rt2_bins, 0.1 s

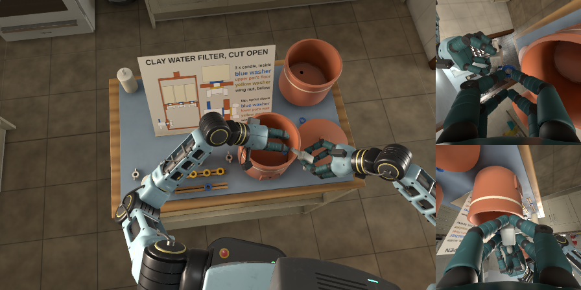R 425 -59 1052, 11 69 -72, -98 18 3, 0, tips 19 -5 130, 19 8 131, -19 18 131, -19 -18 131. L 452 28 1073, 18 -84 -51, 17 54 -82, 7, tips 19 12 130, 19 -11 130, -19 -7 130, -19 5 130. Base. Camera 122 144 1941, 31 7 -95, 20 -98 0

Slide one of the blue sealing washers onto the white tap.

0 128 128 128 128 128 128 255 128 128 128 128 128 128 128 128 128 128 128 128 128 128 128 128 128 128 255 128 128 128 128 128 128 128 128 128 128 128 128 128 128 128
